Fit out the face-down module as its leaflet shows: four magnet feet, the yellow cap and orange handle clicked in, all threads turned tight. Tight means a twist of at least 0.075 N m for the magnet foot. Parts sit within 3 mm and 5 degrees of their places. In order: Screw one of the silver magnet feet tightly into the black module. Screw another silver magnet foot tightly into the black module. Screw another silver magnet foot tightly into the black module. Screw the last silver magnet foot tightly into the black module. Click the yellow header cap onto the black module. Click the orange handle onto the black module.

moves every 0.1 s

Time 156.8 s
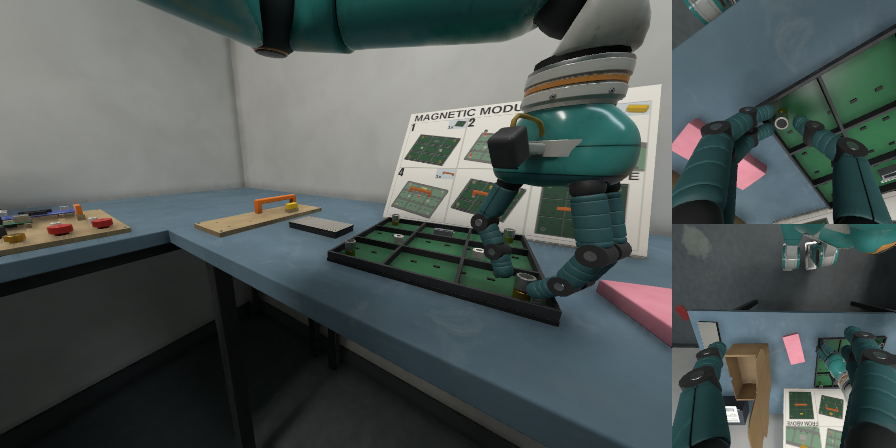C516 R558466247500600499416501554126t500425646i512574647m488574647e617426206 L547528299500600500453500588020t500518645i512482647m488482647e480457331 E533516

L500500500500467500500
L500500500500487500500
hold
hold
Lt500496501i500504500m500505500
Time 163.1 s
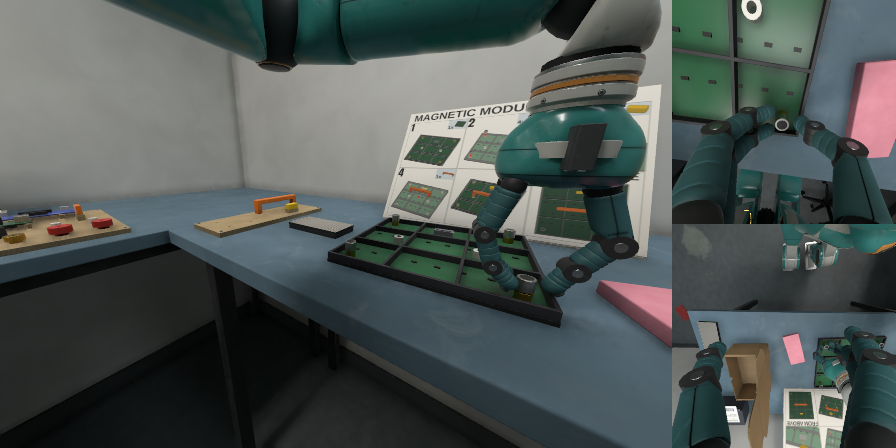C516 R558466247500600499416500554126t500425646i512574647m488574647e617427206 L548528298500600500593500463020t500519645i512482646m488482646e481461331 E533516

L500500501500443500500
L499500501500443500500
L499500501500444500500e499496500
L499500501500444500500
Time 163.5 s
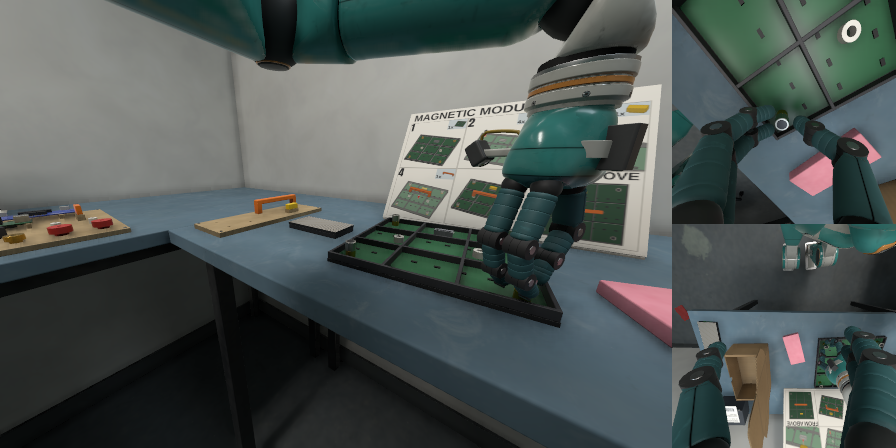C516 R558466247500600499416500554126t500425646i512574647m488574647e617427206 L548528298500600500589500545020t500519645i512482646m488482646e481460331 E533516

L500500501500443499500
L499500500500443499500
L499500500500443500500e499495500
L499500500499443500500
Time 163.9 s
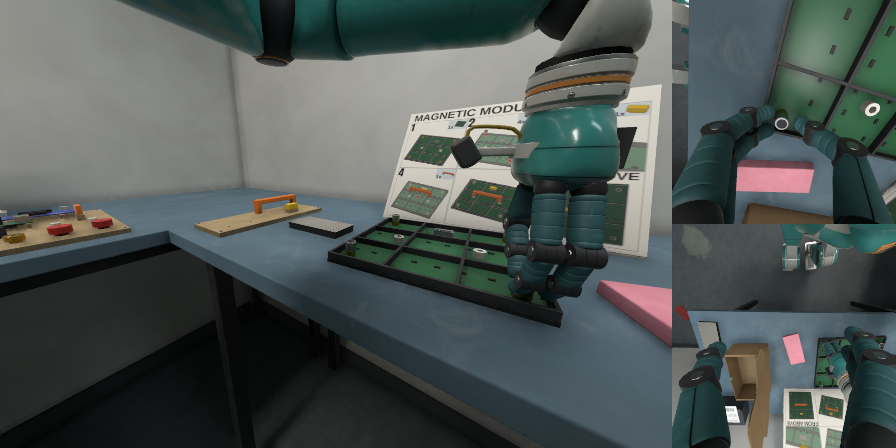C516 R558466247500600499416500554126t500425646i512574647m488574647e617427206 L547528299500600500524500597020t500519645i512482646m488482646e481459331 E533516

L499500500499443500500
L499499500500443500500
L499500500500447500500e500493499
L499500500500467500500
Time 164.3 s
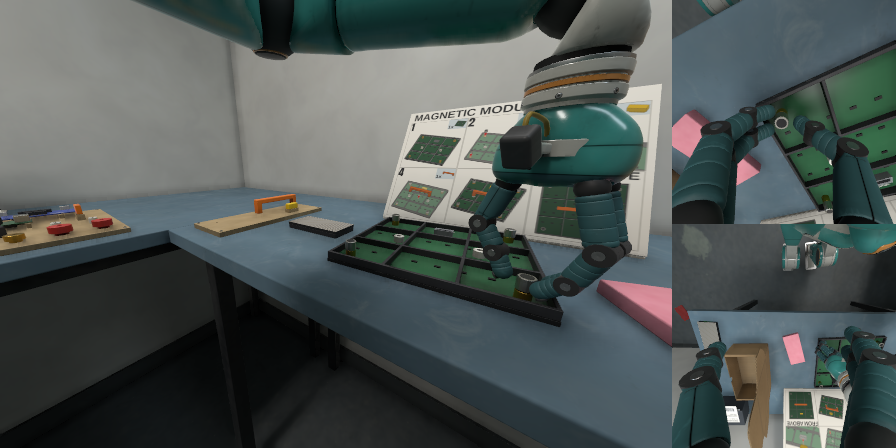C516 R558466247500600499416500554126t500425646i512574647m488574647e617426206 L547528299500600500444500583020t500519645i512482646m488482646e480457331 E533516

L500500500
hold
L500500500500500500500
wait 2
Lt500496500i500504500m500504500
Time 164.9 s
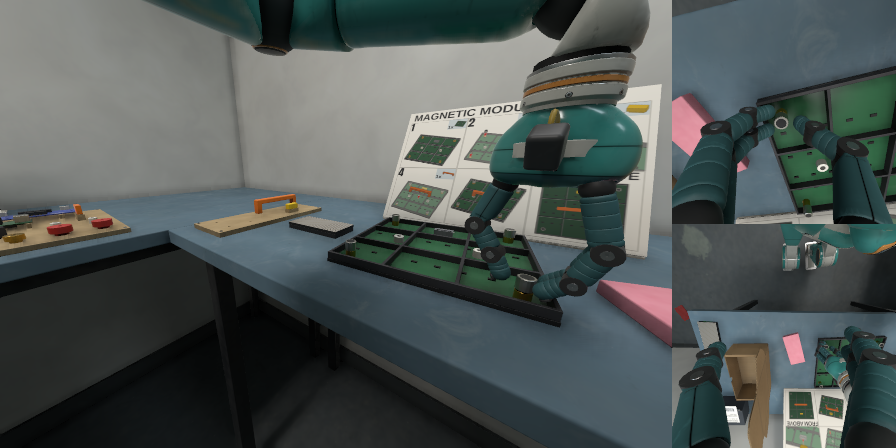C516 R558466247500600499416500554126t500425646i512574647m488574647e617427206 L547528299500600500436500577020t500519645i512482646m488482646e480457331 E533516

Lt500495500i500505500m500505500
hold
Lt500495500i500505500m500505500
Lt500498499i500502499m500502499
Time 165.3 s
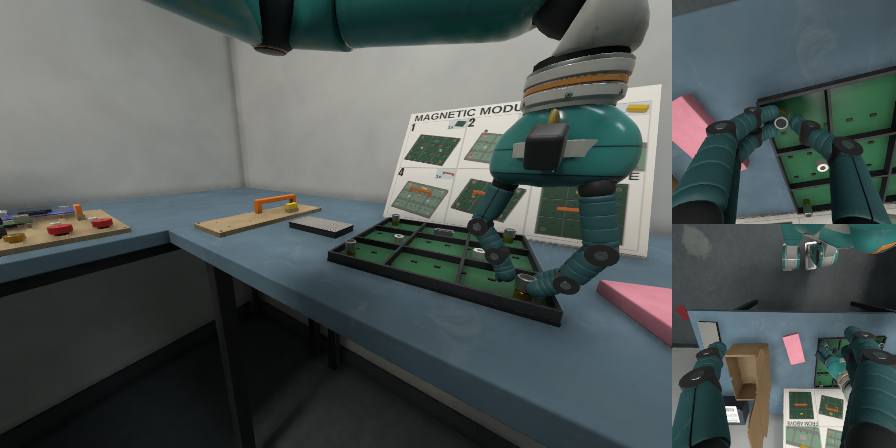C516 R558466247500600499416500554126t500425646i512574647m488574647e617427206 L547528299500600500436500577009t500513645i512487647m488487647e480457331 E533516

Lt500494497i500505498m500505498
Lt500490495i500508496m500508496
Lt500488494i500509496m500509496
L500500500500503500500t500489495
L501499500500517500500i500508497m500508497
L501499500500532500500t500490496
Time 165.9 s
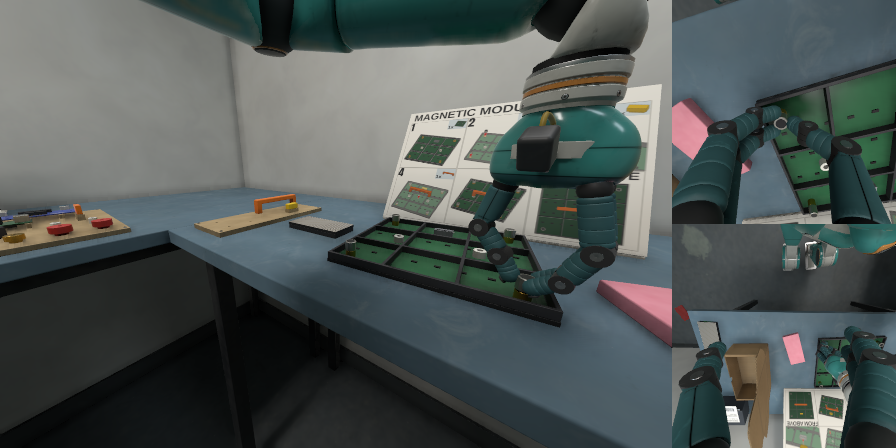C516 R558466247500600499416500554126t500425646i512574647m488574647e617426206 L547528299500600500445500583005t500511644i512489645m488489645e480457331 E533516

L501499500500544500500
L501499500500552500500
L501500500500554500500
L501500500500555500500
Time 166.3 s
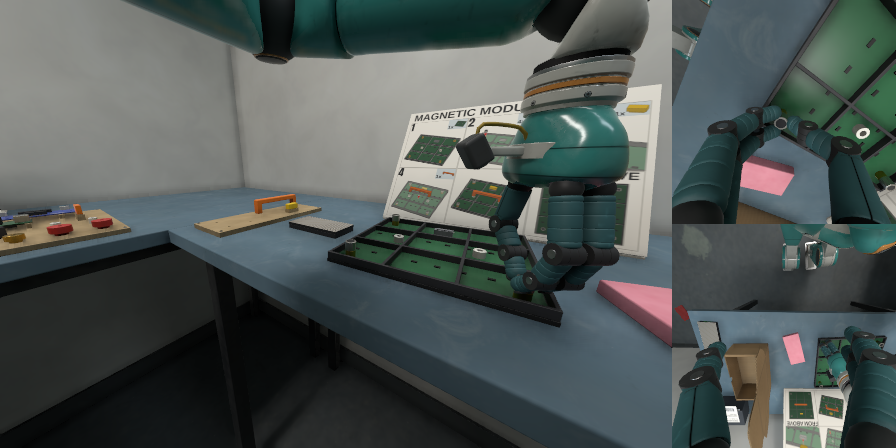C516 R558466247500600499416500554126t500425646i512574647m488574647e617426206 L547528299500600500514500599005t500511644i512489645m488489645e480459331 E533516

L501499500501556500500
L501500500501555500500e502499499
L502500499500555500500
L501500499500555500500
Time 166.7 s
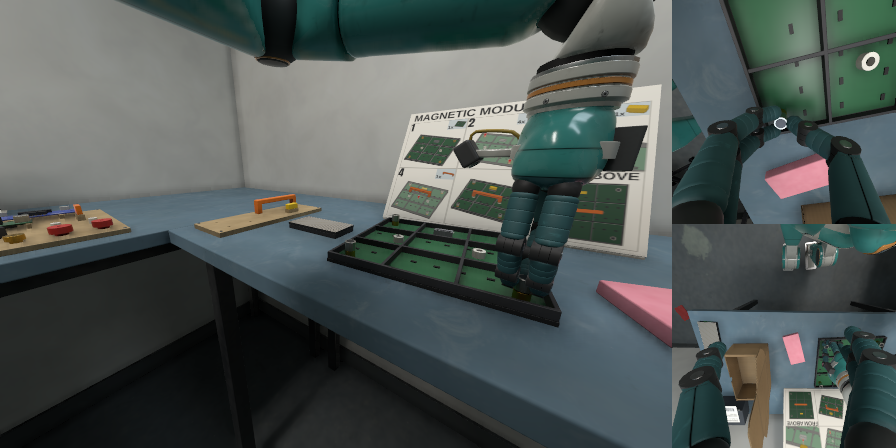C516 R558466247500600499416500554126t500425646i512574647m488574647e617427206 L548528299500600500582500557005t500511644i512489645m488489645e481460331 E533516

L501500499500555500500
L501500499501555500500
L500500498501555500500
L499500498500555500500
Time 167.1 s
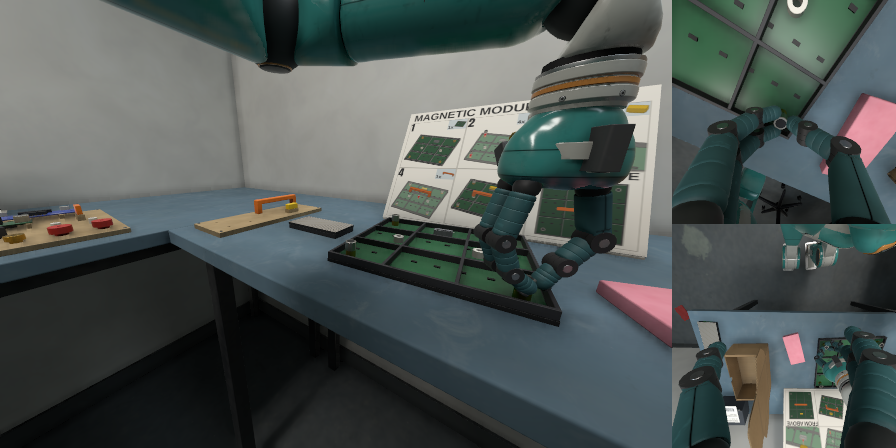C516 R558466247500600499416500554126t500425646i512574647m488574647e617427206 L548528298500600500598500478005t500511644i512489645m488490645e481462331 E533516

L499500498500555500500
L499500498500556500500e500499500
L499500499500556500500
L499500499500555500500
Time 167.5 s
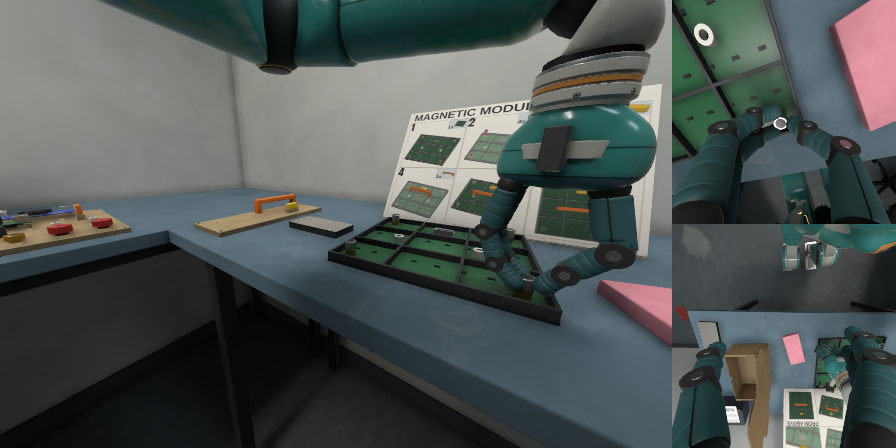C516 R558466247500600499416500554126t500425646i512574647m488574647e617427206 L548528297500600500550500413005t500511644i512489645m488490645e481462331 E533516

L499500499500555500500
L499500499500555500500
L499500500500555500500
L498500500500555500500
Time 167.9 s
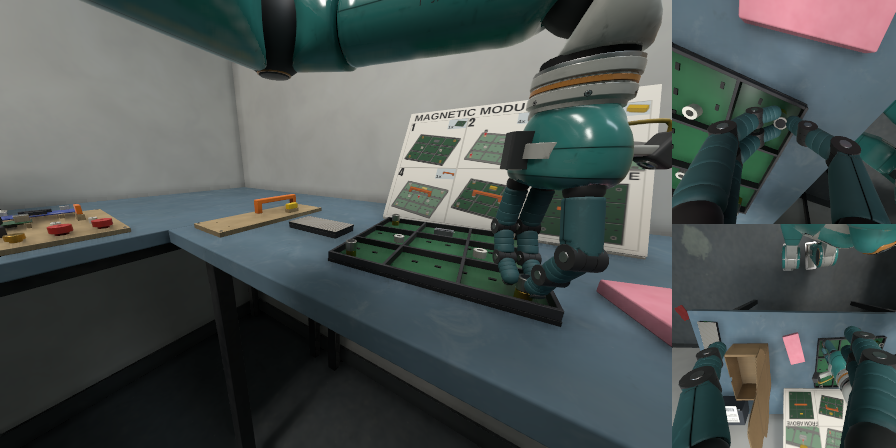C516 R558466247500600499416500554126t500425646i512574647m488574647e617426206 L547528297500600500470500404004t500511644i512489645m488490645e481464332 E533516

L498500501500555500500e499497500
L499500501500555500500t500490496i500509497
L499500501501555500500
L499500501501555500500
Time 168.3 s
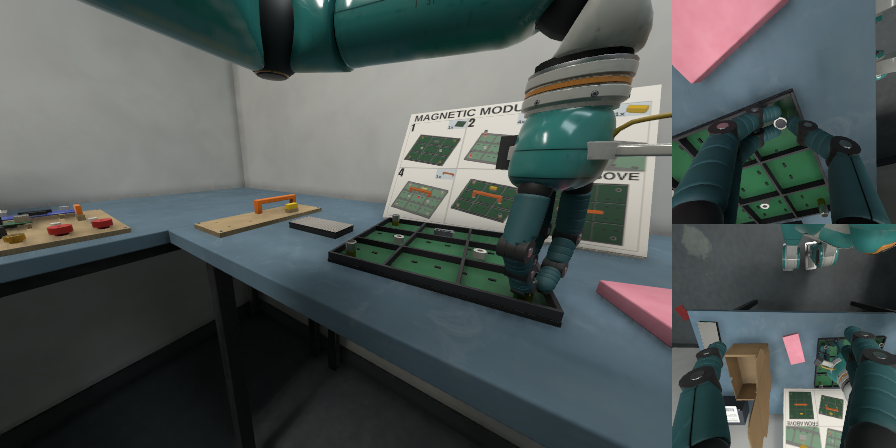C516 R558466247500600499416500554126t500425646i512574647m488574647e617427206 L547528298500600500410500457004t500511644i512489646m488490645e480464332 E533516

L499500501500555501500
L500500501500551501500
L500500500500532500500
L500500500500512500500
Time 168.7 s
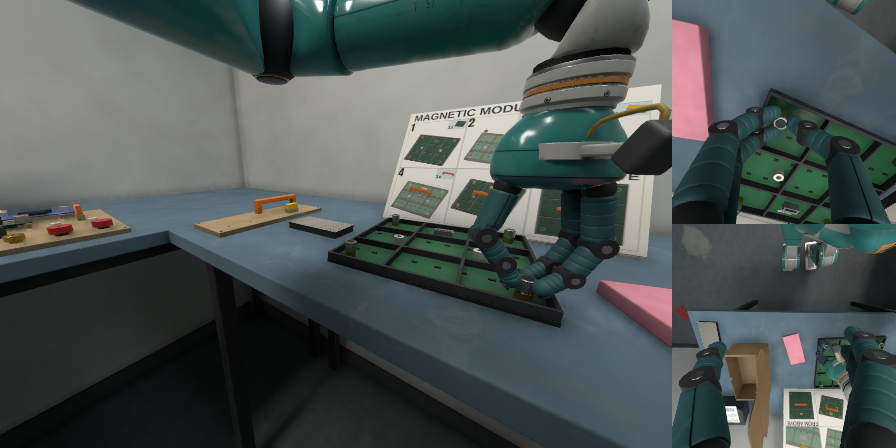C516 R558466247500600499416500554126t500425646i512574647m488574647e617427206 L547528298500600500403500524004t500511644i512489646m488490645e480465332 E533516

hold
hold
Lt500492496i500507497m500506498
L500500500500499500500t500497499i500503499m500502499
L500500500500494500500t500501500i500499500m500499500
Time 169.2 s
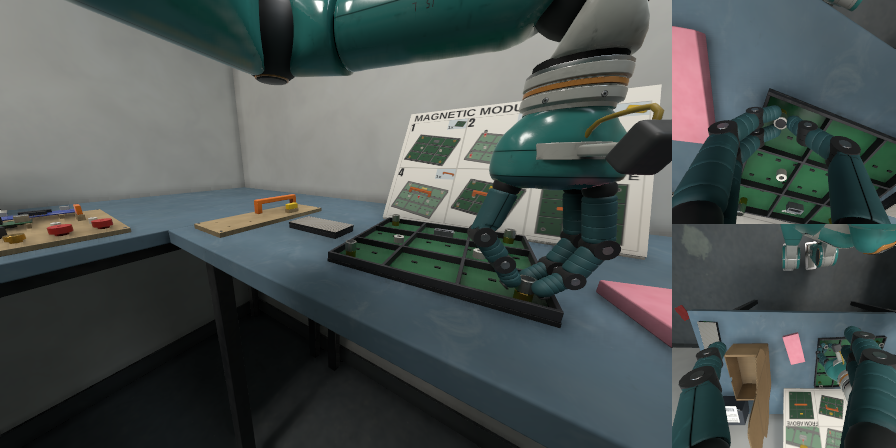C516 R558466247500600499416500554126t500425646i512574647m488574647e617427206 L547528298500600500403500525005t500511644i512489646m488489645e480465332 E533516

L500500500500486500500t500502500i500498500m500498500
L500500499500469500500t500503500i500496500m500497500
L501500499500453500500t500503500i500496500m500497500e502495499
L501500499500445500500t500503500i500497500m500497500
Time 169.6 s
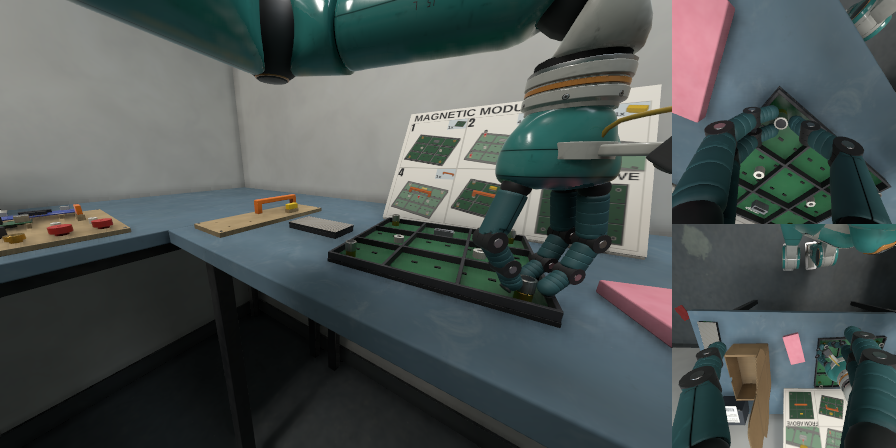C516 R558466247500600499416500554126t500425646i512574647m488574647e617427206 L547528298500600500402500481011t500514645i512486646m488486646e480464332 E533516

L501499499500443500500t500503500i500498500
L501500499500443500500t500503500i500498500m500498500
L502500500500443499500t500502501m500498501
L502500500500442499500t500502501i500499501
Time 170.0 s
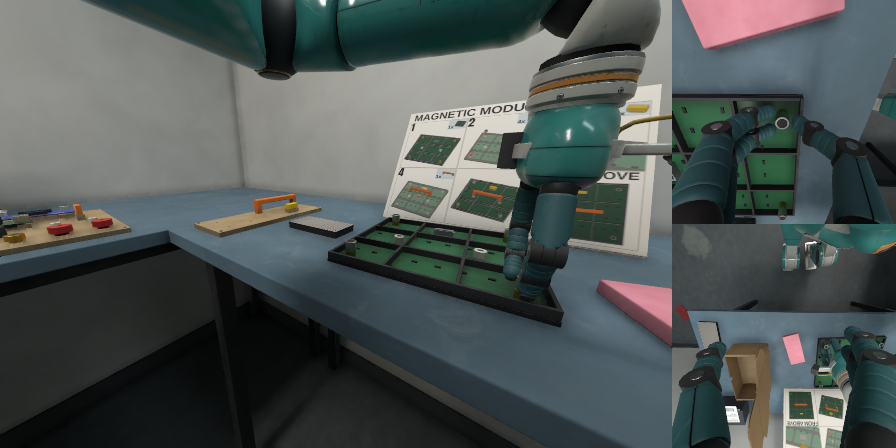C516 R558466247500600499416500554126t500425646i512574647m488574647e617426206 L547528298500600500450500413017t500518645i512483646m488484646e481463332 E533516

L501500500500443500500i500499501e502497499
L501500500500444500500m500499500
L501500500500444500500
L501500501500443500500
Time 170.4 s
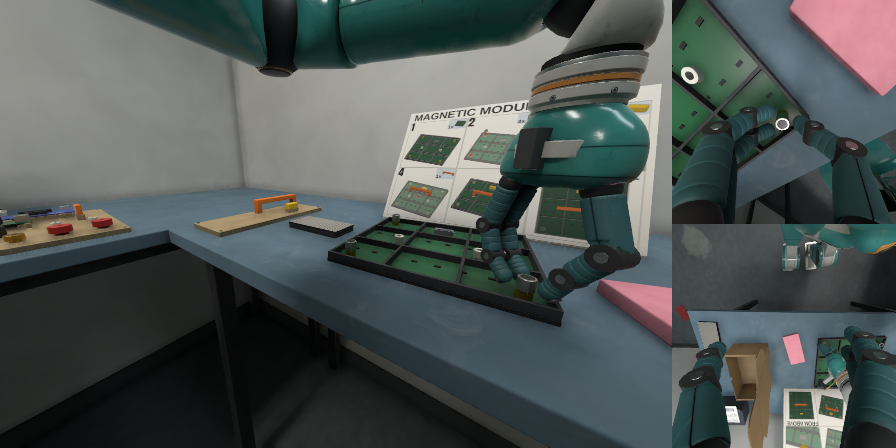C516 R558466247500600499416500554126t500425646i512574647m488574647e617426206 L548528298500600500532500405019t500519646i512482647m488482646e481463331 E533516

L500500501500442500500e499495500
L500500501500442500500
L500500501500443499500
L500501501500444500500
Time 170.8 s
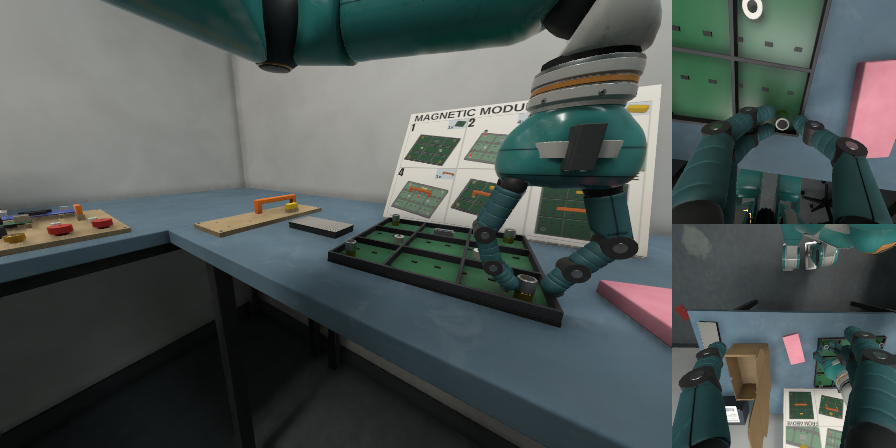C516 R558466247500600499416500554126t500425646i512574647m488574647e617427206 L548528298500600500593500463019t500519646i512482647m488482646e481462331 E533516

L500500501500443500500
L500500500500443500500e499494500
L500500501500443500500
L500499501500443500500
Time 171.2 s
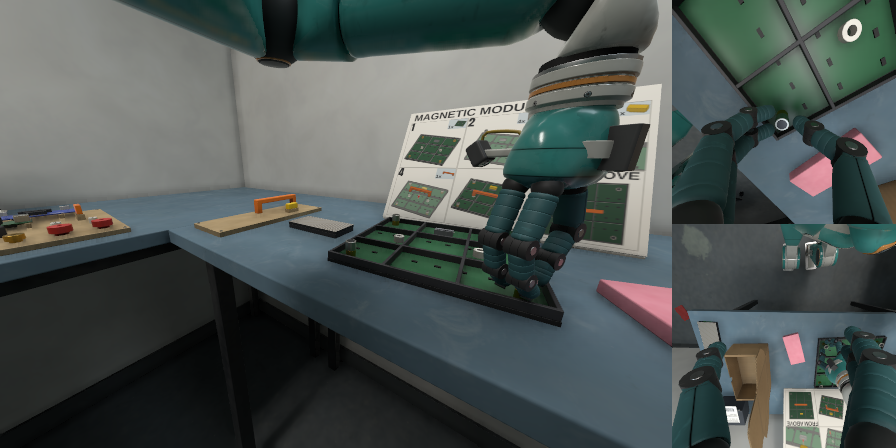C516 R558466247500600499416500554126t500425646i512574647m488574647e617426206 L548528298500600500589500546019t500519646i512482647m488482646e481460331 E533516

L499500501500443500500
L499500500500443499500
L499500500500444499500e498494500
L499500500500443500500
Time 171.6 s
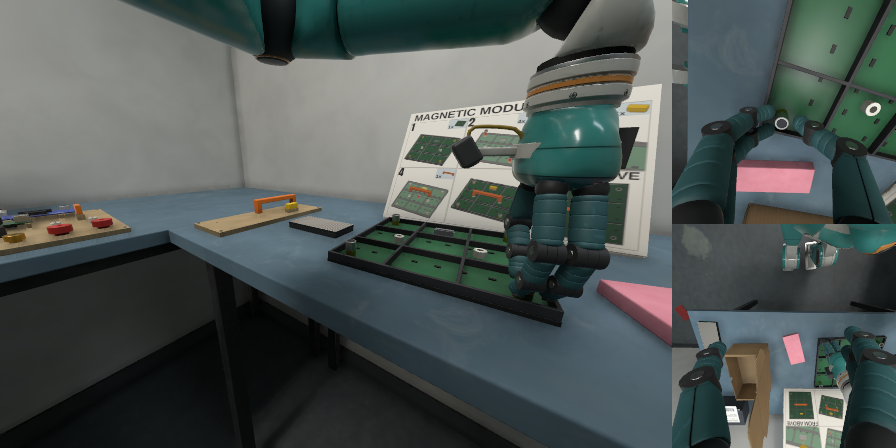C516 R558465247500600499416500554126t500425646i512574647m488574647e617426206 L548528298500600500525500597019t500519646i512482647m488482646e481459331 E533516

L499500500499443500500
L499500500499443500500
L499500500500446500500
L499500500500466500500
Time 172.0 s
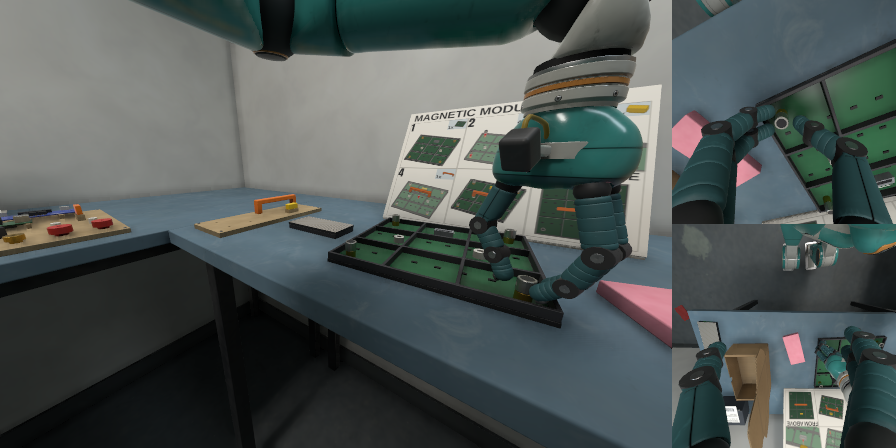C516 R558466247500600499416501554126t500425646i512574647m488574647e617427206 L547528298500600500445500583019t500519646i512482647m488482646e481458331 E533516

L500500500500488500500
L500500500
hold
Lt500496500i500505500m500504500
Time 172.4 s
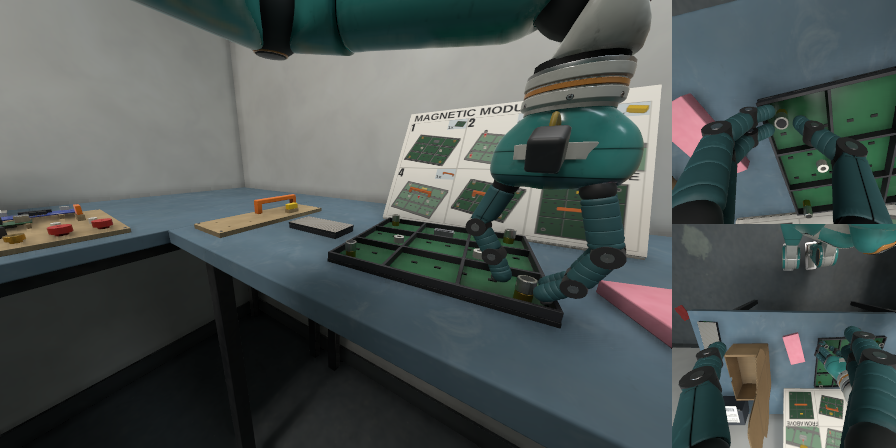C516 R558466247500600499416500554126t500425646i512574647m488574647e617427206 L547528298500600500436500577019t500519646i512482647m488482646e480458331 E533516

Lt500495500
Lt500495500i500506500m500504500
Lt500496500i500505500m500505500
Lt500498499i500502499m500501500
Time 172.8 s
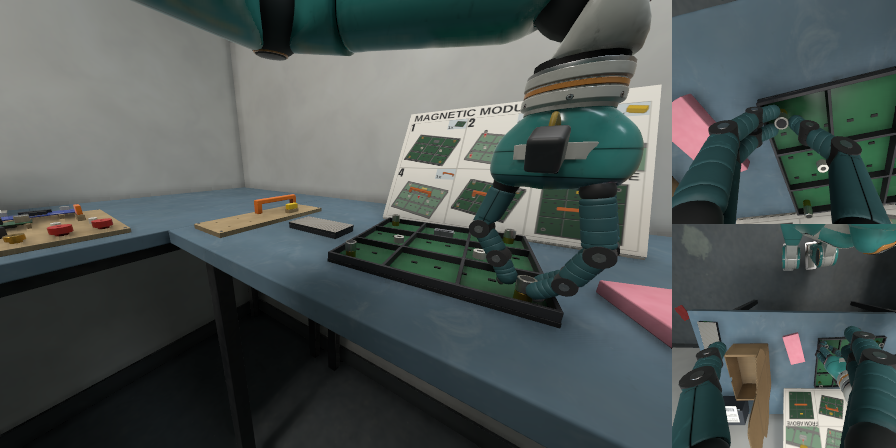C516 R558466247500600499416500554126t500425646i512574647m488574647e617427206 L547528298500600500436500577009t500513646i512488647m488487646e480458331 E533516

Lt500494498i500505498m500504499
L500500500500502500500t500491496i500507497m500505498
L500500500500516500500
L501499501500533500500t500492497m500506498
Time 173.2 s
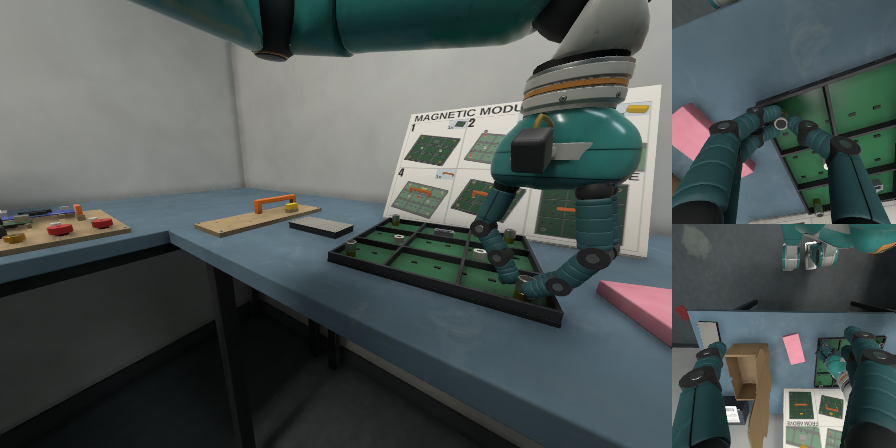C516 R558466247500600499416500554126t500425646i512574647m488574647e617427206 L547528298500600500450500587006t500512645i512489646m488488646e480458331 E533516

L501499501500545500500m500505498e500500500
L501500501500552500500
L502500500500554500500
L502500500500555500500i500506498
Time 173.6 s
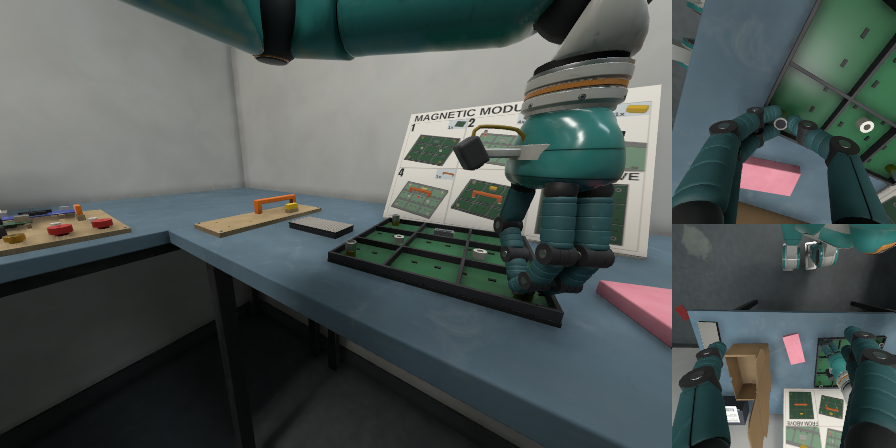C516 R558466247500600499416500554126t500425646i512574647m488574647e617427206 L548528299500600500524500597005t500511645i512489646m488489646e481459331 E533516

L502500500500555500500t500492497i500507498m500506498
L501500499501555500500
L501500499501556500500e502498499
L501500499500555500500
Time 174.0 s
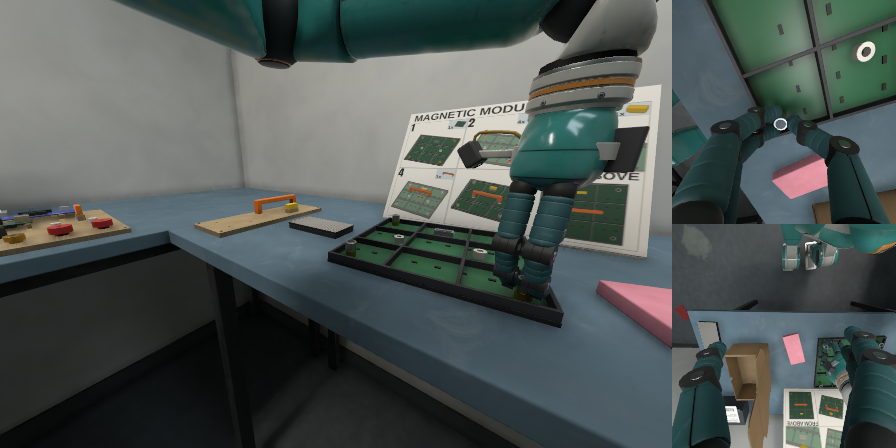C516 R558466247500600499416500554126t500425646i512574647m488574647e617427206 L548528298500600500588500548005t500511645i512490646m488488646e481460331 E533516

L501500499500555500500t500493497i500505498m500505498
L500500499500555500500t500494497m500504498
L500500498500555500500t500494498m500504499
L500500498500555500500t500495498i500504499
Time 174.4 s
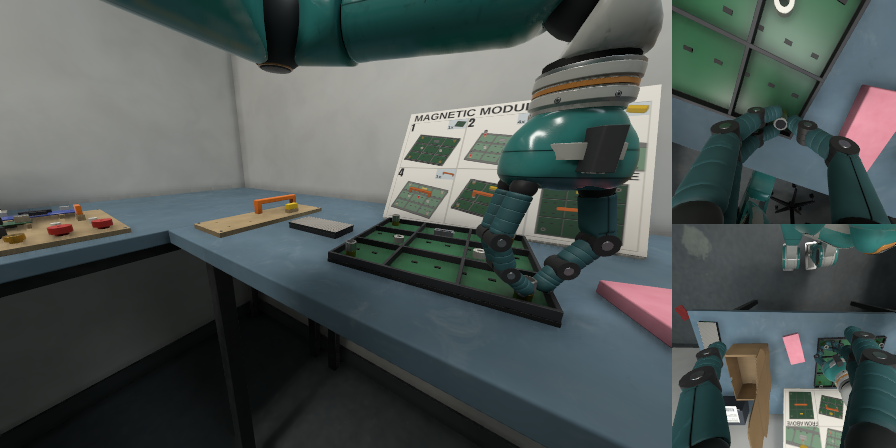C516 R558466247500600499416500554126t500425646i512574647m488574647e617427206 L548528298500600500595500468005t500511645i512490646m488488646e481462331 E533516

L499500499500555500500t500494498
L499500499500555500500i500504498
L499500499500555500500t500495498e500499500
L499500499500555500500i500503499m500503499
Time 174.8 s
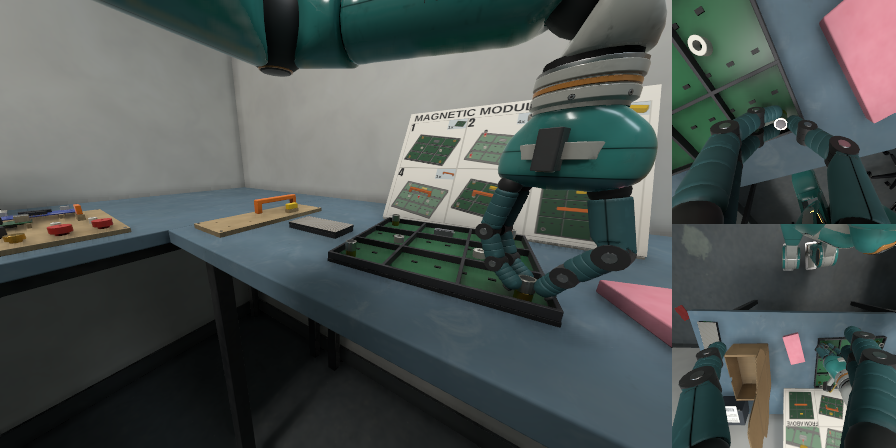C516 R558466247500600499416500554126t500425646i512574647m488574647e617427206 L548528297500600500541500409005t500511645i512490646m488489646e481462331 E533516

L498500500500555500500t500496498
L498500500500556500500
L498500500500555500500i500503499m500502499
L499500501500554500500
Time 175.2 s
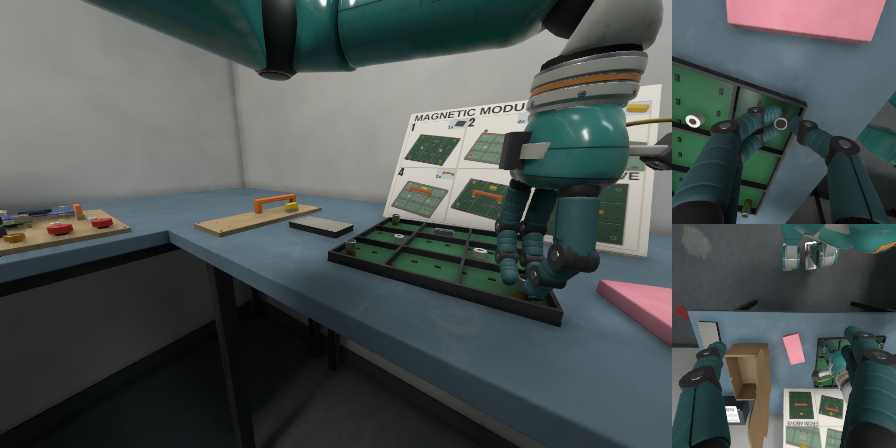C516 R558466247500600499416500554126t500425646i512574647m488574647e617426206 L547528297500600500461500408006t500512645i512489647m488489646e481464332 E533516

L499500501500555500500m500503499e498500501
L499500501500555500500t500495498i500504498
L499500501500555500500t500494498
L499500501500555500500m500504499
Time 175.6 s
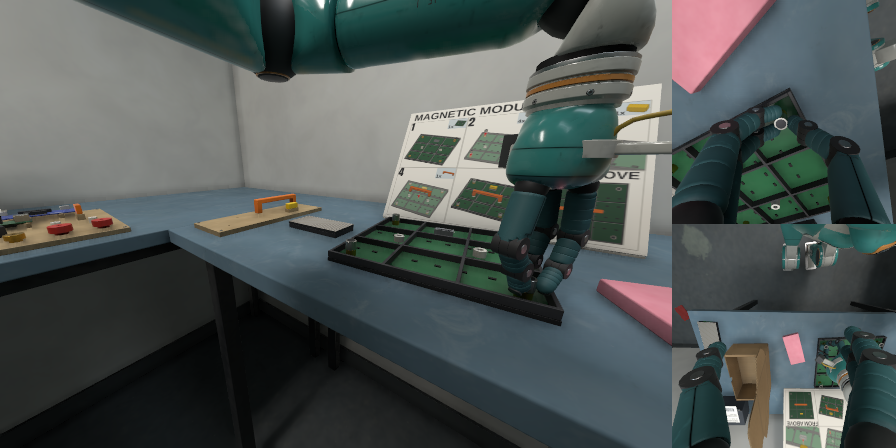C516 R558465247500600499416500554126t500425646i512574647m488574647e617426206 L547528298500600500406500467005t500512645i512490646m488489646e480464332 E533516

L499500502500555500500e499499500
L500500502500551500500
L500501501500532500500
hold
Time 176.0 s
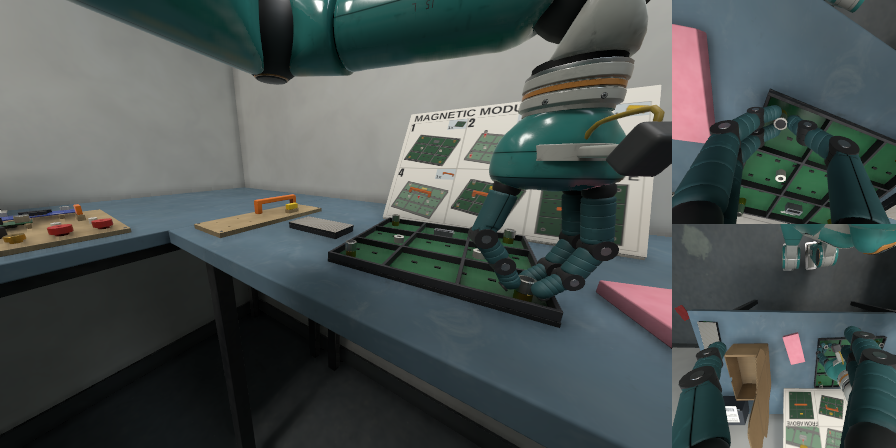C516 R558466247500600499416501554126t500425646i512574647m488574647e617427206 L547528298500600500403500525005t500511645i512489646m488489646e480465332 E533516

L500500500t500496499i500503499m500502499
Li500504499
Lt500497499i500503499
Lt500499500i500501500m500501500
L500500500500499500500t500501500i500499500m500499500
L500500500500494500500t500502500i500498500m500498500
